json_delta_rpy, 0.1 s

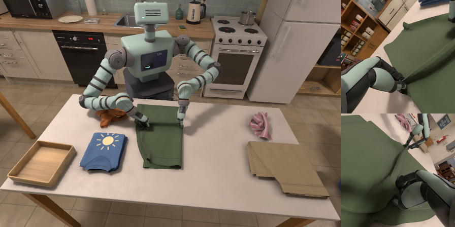R 438 -224 834, 0 0 -100, 74 68 0, 0, tips 16 36 101, 25 48 104, 3 50 104. L 543 -43 867, 0 0 -100, -84 54 0, 0, tips 13 -32 106, 18 -44 106, 3 -45 106. Base. Camera 1108 -431 1610, -62 36 -70, 48 88 2

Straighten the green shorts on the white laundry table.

{"right": {"position": {"x": 0.7, "y": 0.6, "z": 0.2}}}
